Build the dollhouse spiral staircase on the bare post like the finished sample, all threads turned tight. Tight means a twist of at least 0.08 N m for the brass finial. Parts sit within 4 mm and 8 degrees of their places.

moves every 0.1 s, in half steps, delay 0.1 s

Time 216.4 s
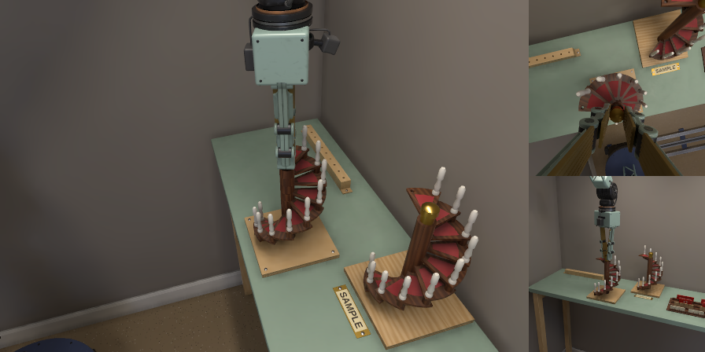C539 R504602392500600500482500402027e415442376

R500498500500582500500
R500498500500582500500
R500498500500582500500
R500498502500582498500
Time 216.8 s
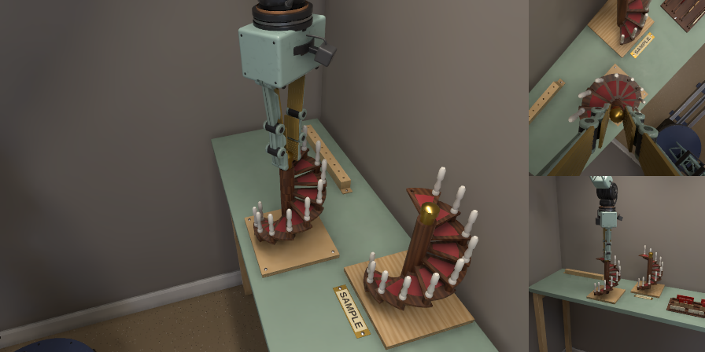C539 R504602392500600500429500429027e415442376

R500498502500582498500
R500498502500582500500
R500498502502582500500
R500498502502582500500
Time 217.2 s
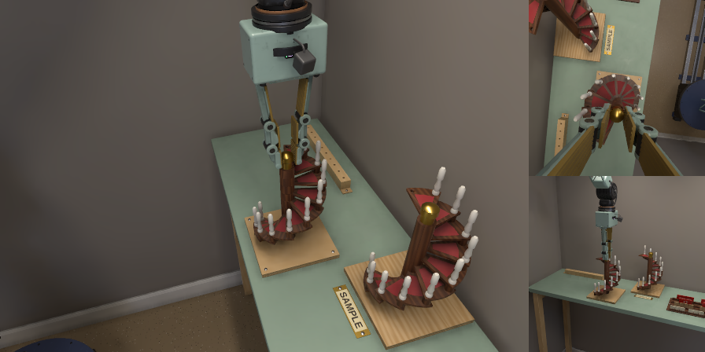C539 R504602392500600499402500482027e415442376

R500498500500582500500
R500498502500582500500
R500498502500582500500
R500498502500582498500
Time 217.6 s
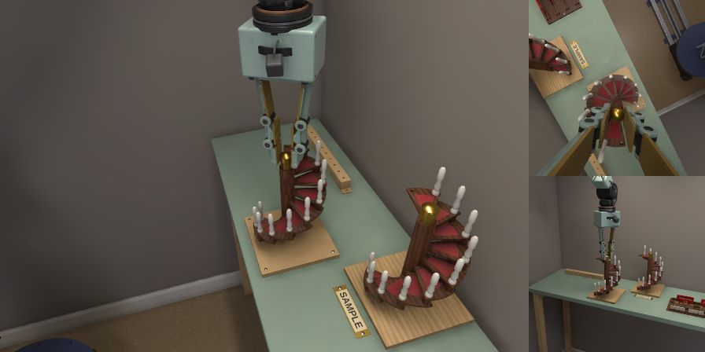C539 R504602392500600499412500548027e416442376

R500498502500582498500
R500498502500582498500
R502498500500576500500
R502498500500548500500
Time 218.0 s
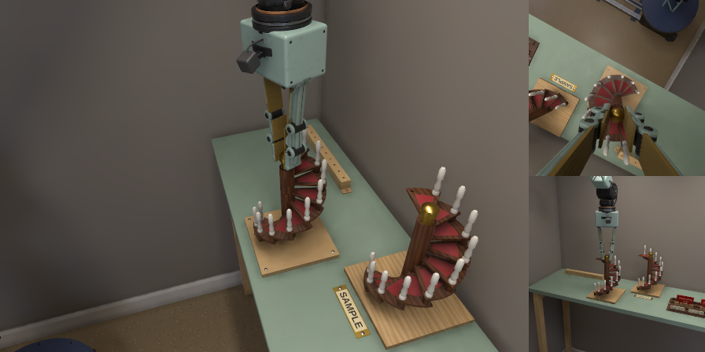C539 R504602392500600500448500585027e415442376

R502498502500518500500
hold
hold
R500498500500500498511
hold
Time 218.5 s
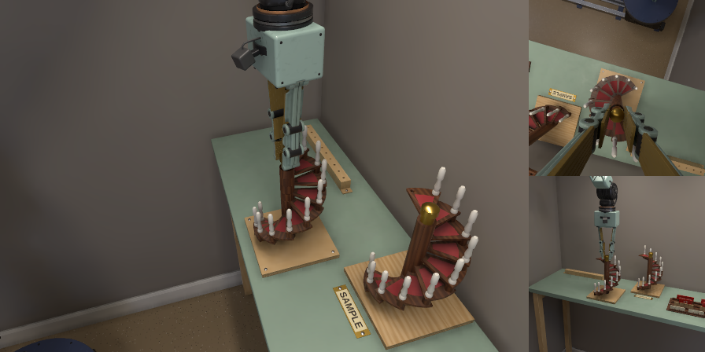C539 R504602392499600499461500592027e415442376

hold
hold
R500500500500492500500
R500500500500466500500
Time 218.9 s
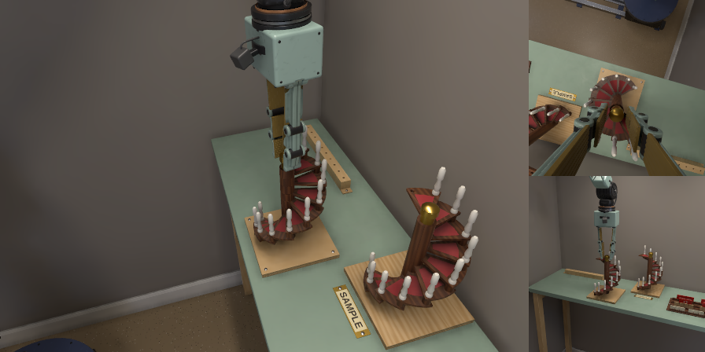C539 R504602392500600500461501592038e415442376

R500500500500436500500
R500500500500420500500
R500500500500418500500
R500500500500418500500
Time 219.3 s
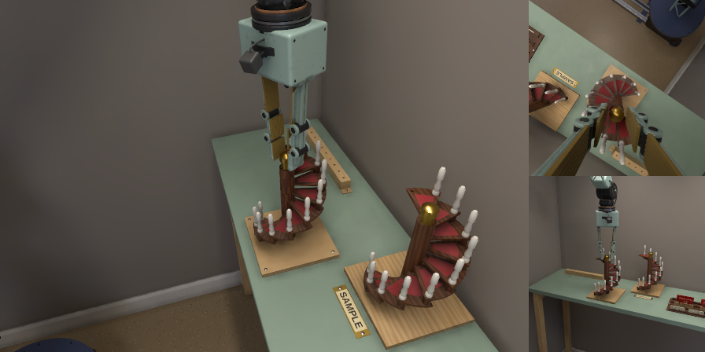C539 R504602392500600500429501571038e415441376

R502500500500418502500
R502500500500418502500
R500500500500418500500
R498500500500418500500
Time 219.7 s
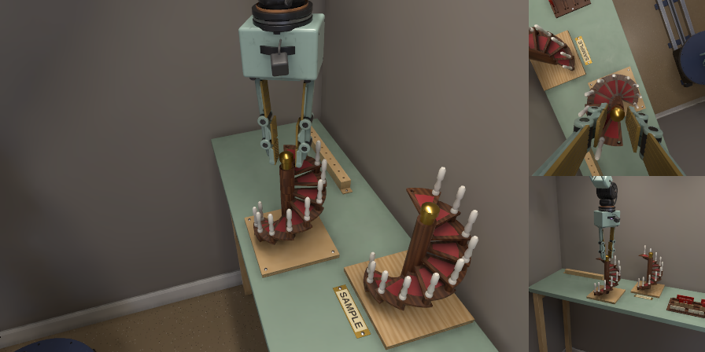C539 R504602392500600500402500518038e415442376

R498500500500418500500
R502502500500418500500
R500500500500418500500
R500498500500418500500
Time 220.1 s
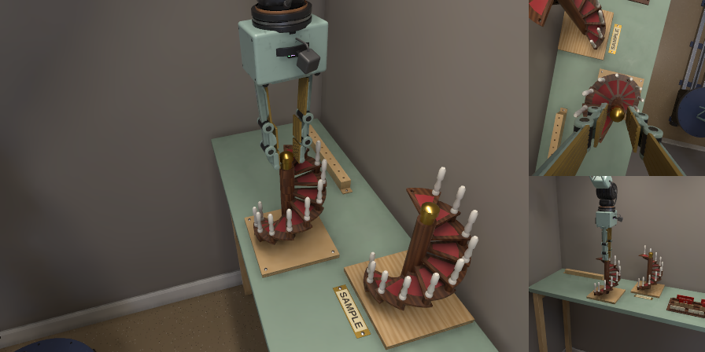C539 R504602392500600500409500459038e415442376

R500500500500418500500
R500500500500418502500
R500500500500418502500
R500500500500418500500
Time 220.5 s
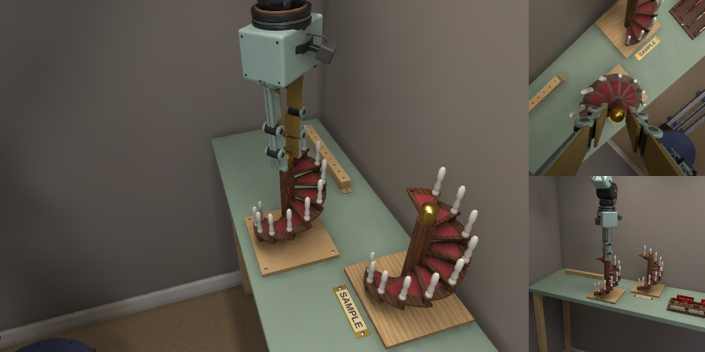C539 R504602392500600500448500414038e415442376

R500500500500418500500
R500500500500418500500
R500500500500418500500
R500500500500418500500
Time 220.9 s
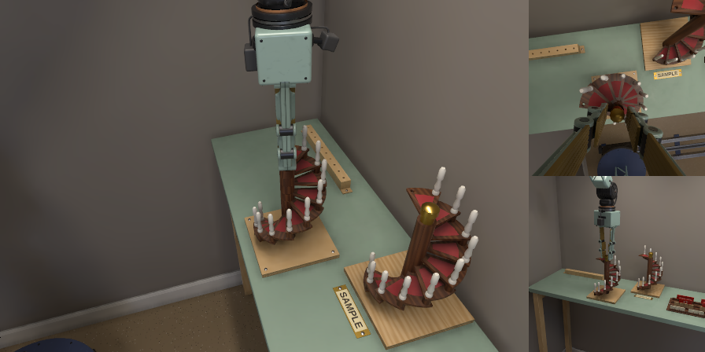C539 R504602392500600500514500401038e415442376

R500500500500418500500
R500500500500418500500
R500500500500418500500
R500498500500418500500
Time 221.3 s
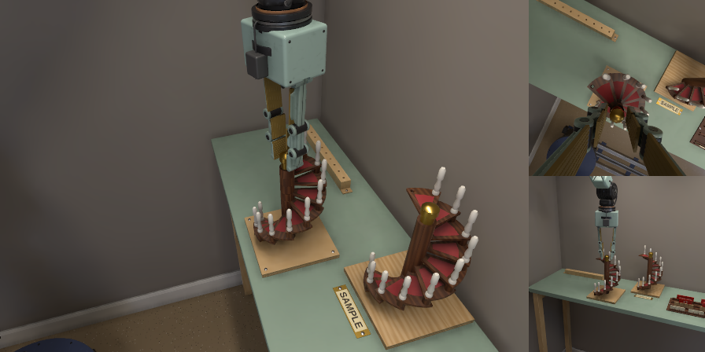C539 R504602392500600500562500421038e415442376

R500500500500418500500
R500502500500420500500
R500500500500420500500
R500500500500418500500
